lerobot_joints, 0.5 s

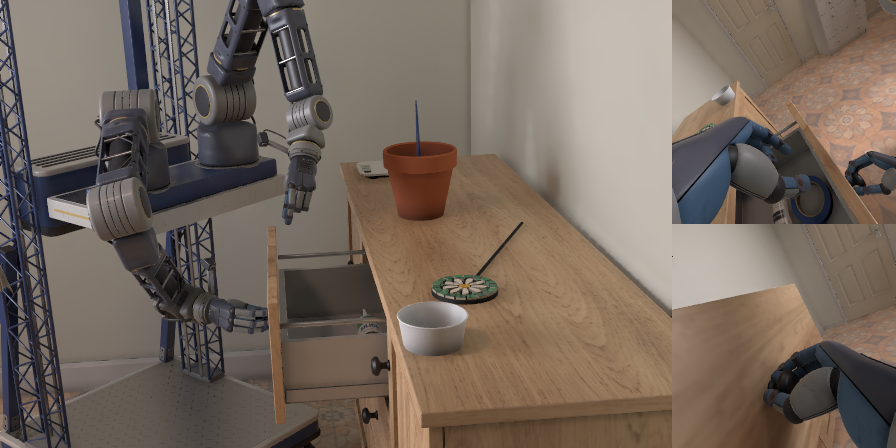R joints 43 101 13 122 -53 -104 40, 571 -131 663, 70 70 -14, 71 -70 8, 8, tips 13 28 103, 18 49 103, 3 49 104, -10 47 102. L joints -13 31 2 127 109 29 -123, 601 -84 859, -17 -25 -95, -77 63 -3, 18, tips 13 -18 104, 13 -61 105, 6 -37 63, -8 -34 56. Torso joints 487. Camera 1847 -1334 1369, -64 71 -29, 75 66 -4
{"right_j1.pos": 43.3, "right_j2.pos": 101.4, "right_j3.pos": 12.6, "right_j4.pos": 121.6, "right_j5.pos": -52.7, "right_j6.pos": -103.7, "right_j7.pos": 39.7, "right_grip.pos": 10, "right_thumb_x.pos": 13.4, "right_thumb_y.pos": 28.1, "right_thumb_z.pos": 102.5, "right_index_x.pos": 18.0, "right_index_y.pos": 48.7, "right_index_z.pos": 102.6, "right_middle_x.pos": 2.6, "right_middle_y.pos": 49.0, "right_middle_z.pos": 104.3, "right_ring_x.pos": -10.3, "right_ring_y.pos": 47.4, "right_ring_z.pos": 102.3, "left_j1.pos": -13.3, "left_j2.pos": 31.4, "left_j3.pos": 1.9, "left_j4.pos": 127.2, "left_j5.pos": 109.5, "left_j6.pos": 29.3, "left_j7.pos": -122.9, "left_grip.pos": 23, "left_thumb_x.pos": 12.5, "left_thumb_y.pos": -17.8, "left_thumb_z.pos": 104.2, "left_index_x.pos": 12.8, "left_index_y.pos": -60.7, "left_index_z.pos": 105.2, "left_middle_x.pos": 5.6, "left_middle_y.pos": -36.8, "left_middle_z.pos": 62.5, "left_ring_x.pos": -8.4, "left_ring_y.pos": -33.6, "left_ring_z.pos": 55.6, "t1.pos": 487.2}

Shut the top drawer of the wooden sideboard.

{"right_j1.pos": 34.7, "right_j2.pos": 103.7, "right_j3.pos": 27.5, "right_j4.pos": 113.4, "right_j5.pos": -40.5, "right_j6.pos": -95.8, "right_j7.pos": 36.4, "right_grip.pos": 0, "right_thumb_x.pos": 17.9, "right_thumb_y.pos": 62.5, "right_thumb_z.pos": 83.2, "right_index_x.pos": 16.7, "right_index_y.pos": 31.1, "right_index_z.pos": 94.7, "right_middle_x.pos": 3.8, "right_middle_y.pos": 38.6, "right_middle_z.pos": 99.2, "right_ring_x.pos": -10.3, "right_ring_y.pos": 47.3, "right_ring_z.pos": 102.3, "left_j1.pos": -8.8, "left_j2.pos": 17.6, "left_j3.pos": 1.5, "left_j4.pos": 134.9, "left_j5.pos": 93.6, "left_j6.pos": 30.6, "left_j7.pos": -109.5, "left_grip.pos": 24, "left_thumb_x.pos": 12.5, "left_thumb_y.pos": -17.3, "left_thumb_z.pos": 105.0, "left_index_x.pos": 12.5, "left_index_y.pos": -60.8, "left_index_z.pos": 105.4, "left_middle_x.pos": 5.6, "left_middle_y.pos": -36.9, "left_middle_z.pos": 62.7, "left_ring_x.pos": -8.2, "left_ring_y.pos": -33.6, "left_ring_z.pos": 55.0, "t1.pos": 486.7}
